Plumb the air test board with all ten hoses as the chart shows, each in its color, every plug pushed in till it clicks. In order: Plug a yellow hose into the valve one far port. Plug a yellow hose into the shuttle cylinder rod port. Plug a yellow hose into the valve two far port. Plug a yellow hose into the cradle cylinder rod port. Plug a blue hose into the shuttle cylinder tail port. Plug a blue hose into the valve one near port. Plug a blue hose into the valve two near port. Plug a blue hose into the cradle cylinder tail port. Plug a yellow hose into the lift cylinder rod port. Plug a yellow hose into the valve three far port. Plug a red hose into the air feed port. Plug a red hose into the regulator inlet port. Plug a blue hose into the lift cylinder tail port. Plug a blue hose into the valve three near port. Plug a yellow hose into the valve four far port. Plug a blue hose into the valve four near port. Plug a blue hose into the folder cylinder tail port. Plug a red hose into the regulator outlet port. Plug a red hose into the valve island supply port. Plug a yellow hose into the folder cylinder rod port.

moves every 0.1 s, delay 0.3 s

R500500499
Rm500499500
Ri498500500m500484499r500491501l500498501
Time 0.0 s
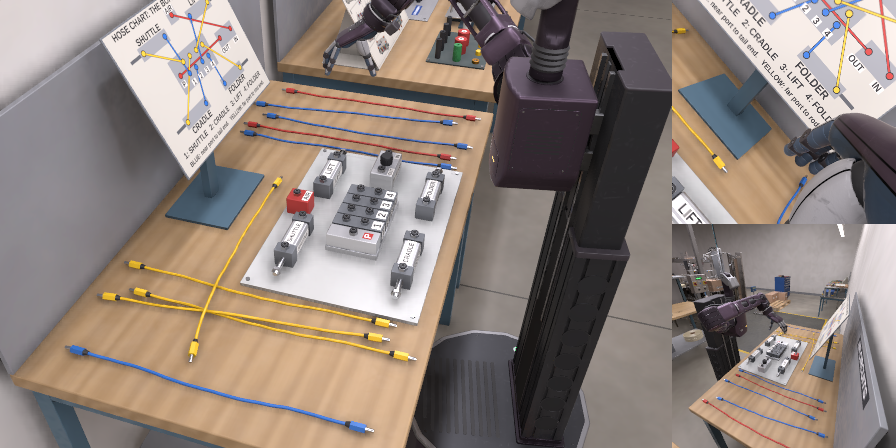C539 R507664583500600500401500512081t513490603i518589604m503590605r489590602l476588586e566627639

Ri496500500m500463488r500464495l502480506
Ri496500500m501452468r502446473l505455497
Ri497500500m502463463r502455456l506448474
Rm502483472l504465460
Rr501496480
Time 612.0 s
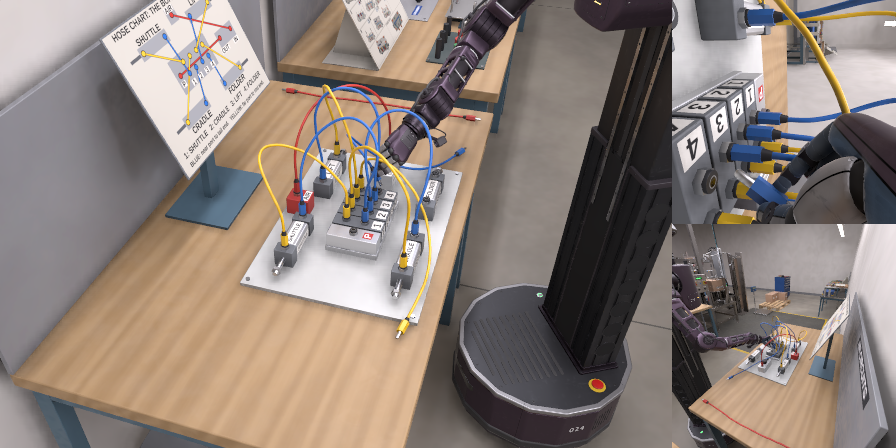C539 R522713557427568502487488402002t514530604i513551605m505538552r491536546l482535543e589662633

R501500500501500500500t500513495i502487495
hold
hold
hold
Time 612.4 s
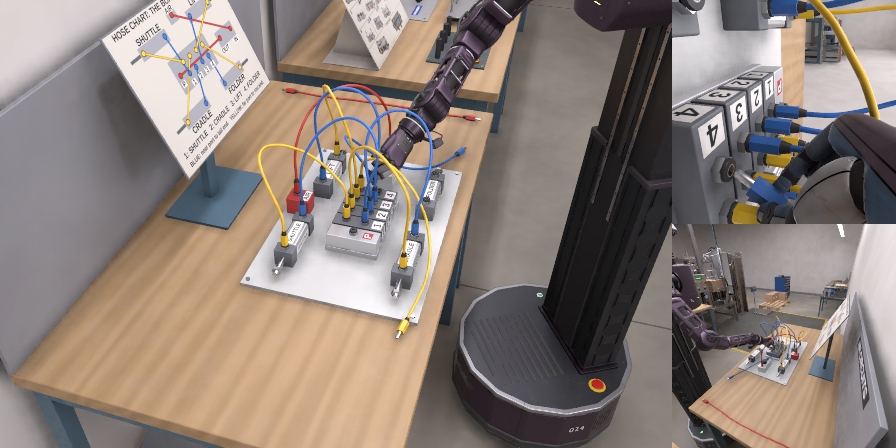C539 R520716558427568506487494401002t514530604i513551605m505538552r491536546l482535543e587660631

R500500498
R500501498
hold
R502502499
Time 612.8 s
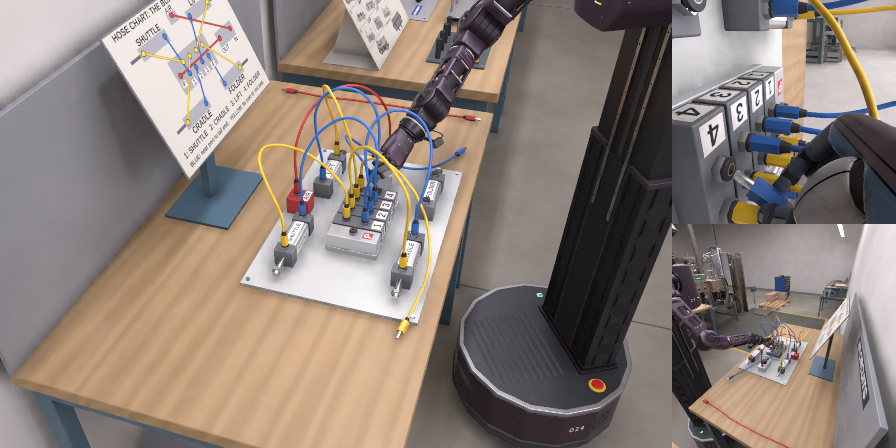C539 R520716558427568506487494401002t514530604i513551604m505538553r491536546l482535543e587660631

R503504499
R503505499
R503503499
hold
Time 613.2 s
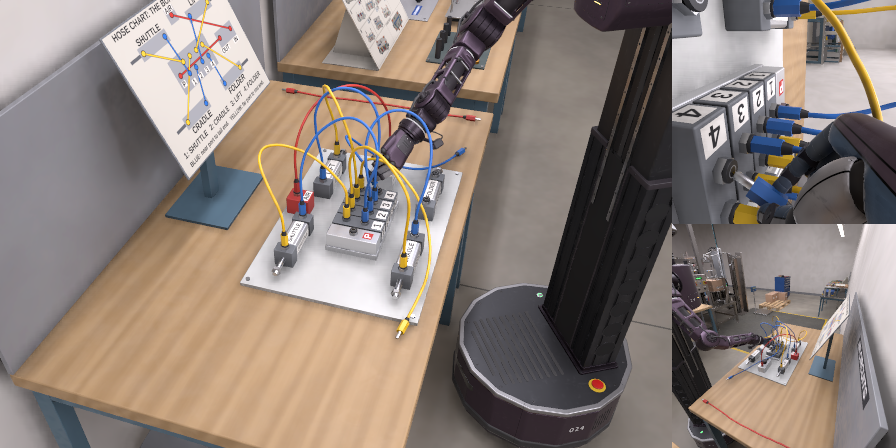C539 R521717558427568506487494401002t514530604i513551604m505538553r491536546l482535543e587661630

R504500498
R507499497t501513496
R509499496
R510500496t503516494i503484494
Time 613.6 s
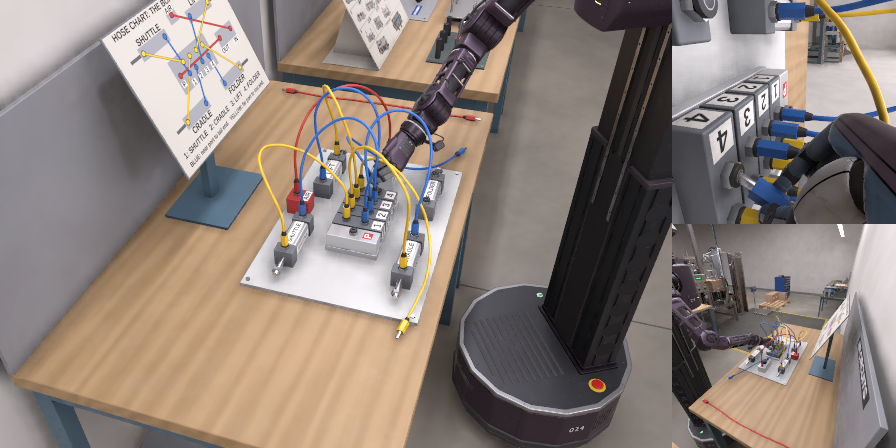C539 R521717558427568506487494401002t513530604i513551605m505538553r491536546l482535543e588661630

Rt504519492i504481492
Rt504517493i503483493
R501500499t503518493i500481492
Rt503521490i495480491
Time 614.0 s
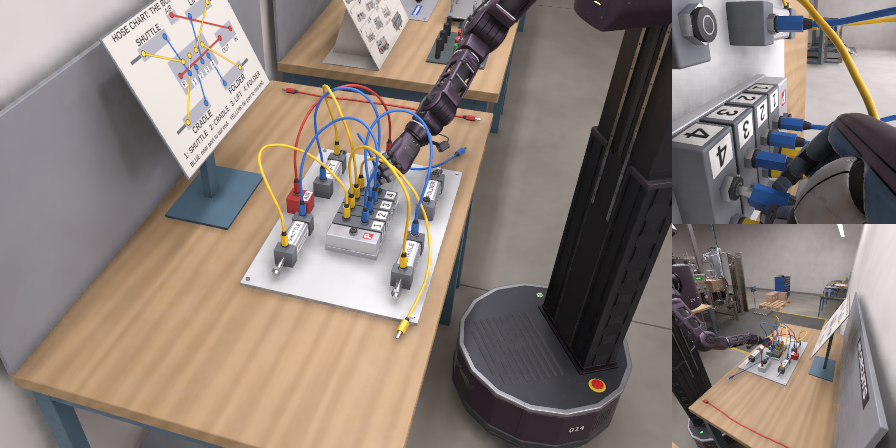C539 R524717556427568506487494401001t512531604i516551605m505538553r491536546l482535543e590662630

Rt504520492i502481492
Rt504513496i502488496m500500499
Rt503513495i496486495
Rt504515494i495485494
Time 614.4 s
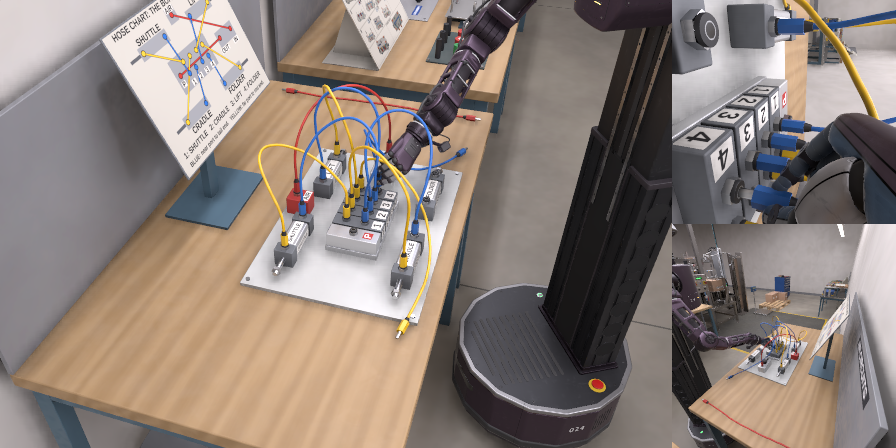C539 R525717556427568506487494401000t511532603i519551605m505538553r491536546l482535543e590662630

Rt504512495i499487495
hold
Rm500500501
hold
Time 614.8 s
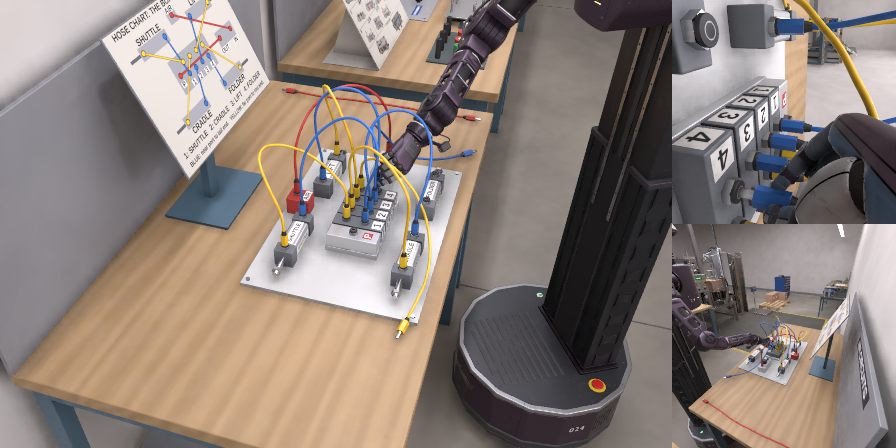C539 R525717557427568506487494401001t510531604i514552605m505538552r491536546l482535543e590662630

hold
hold
hold
R502503500
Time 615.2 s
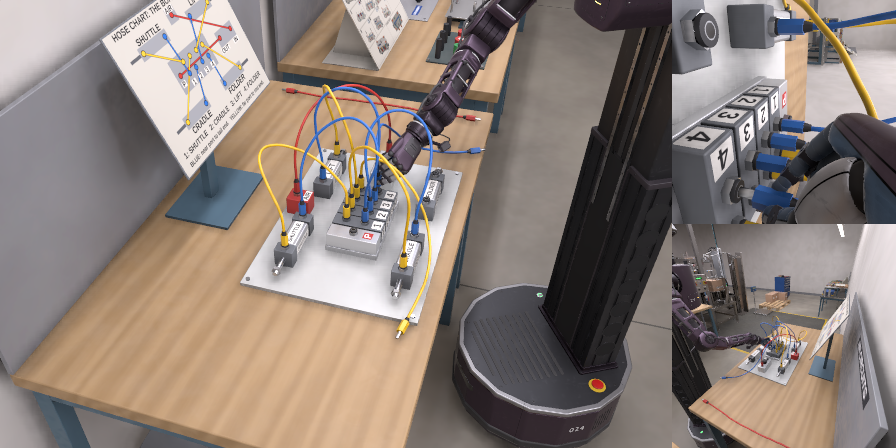C539 R525717557427568506487494401002t510530604i513551605m506538553r491536546l482535543e590662630

R502507501
R502510501
R502512501t504515495i503486495
R501513500500501500500t504518493i503483493
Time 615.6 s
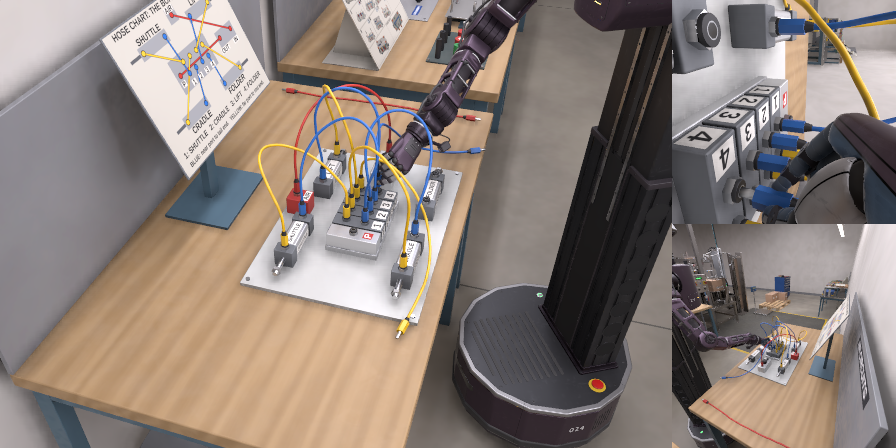C539 R525718557427568506487494401002t510530603i513551605m506538553r491536546l482535543e590663630

R500514501t505520492i504480492
R500510501t505522490i504476489
Rt506525488i502474487
Rt506528485i498473485
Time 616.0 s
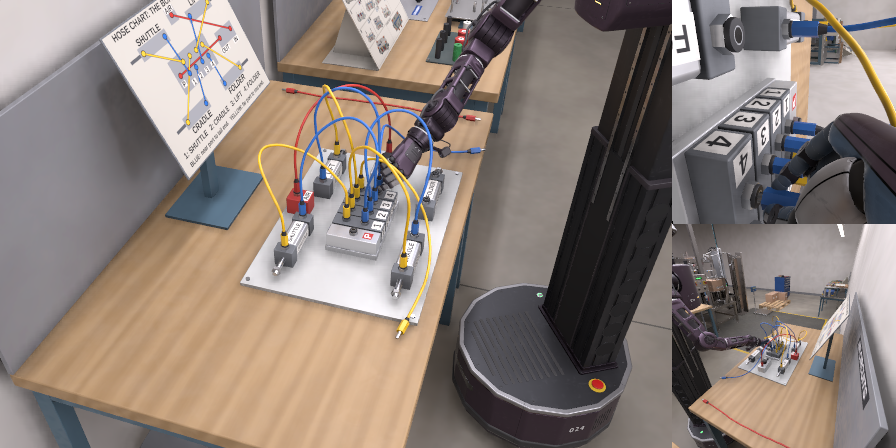C539 R525722557427568506486494401000t510532603i516552605m506538553r491536546l482535543e592664628

Ri503472485
hold
R500502501t508525488i503474487r500500501
R501501500t507512495i501486494m500499504l500500502
R501500500t506496501i499500500m500498507r500497505l501498506
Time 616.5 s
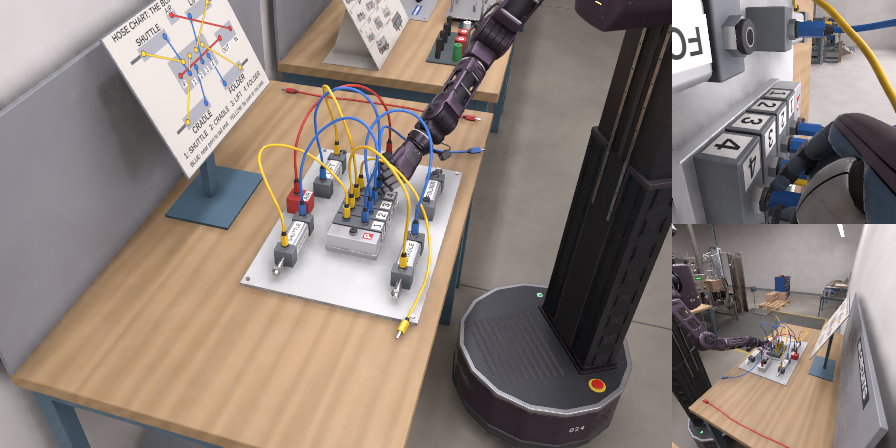C539 R525723557427568506486493401000t507532603i514551605m506538553r491536547l482535543e593665627

Rt505490502i498505501m500500506r500498508
R501499500t506490501i499506501m500500503l500499503
Ri499505501m500500502r500500504l500500501
R500495499500500501500t501497500i500502500m500500502l500500502
R499489498500500502500l500500501e495497505
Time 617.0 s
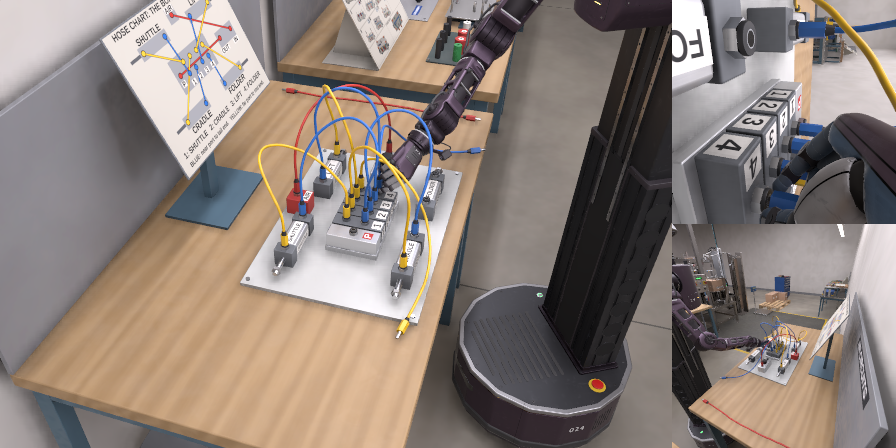C539 R526723557427568506486494401009t512524604i513555606m506537559r492534554l482533548e593665628

R498484498500500503500t499501500i500499499m500500502l500500501e495496507
R498482498500500504500i500499500e496497507
R499486498
R500492498500500502500l501500501
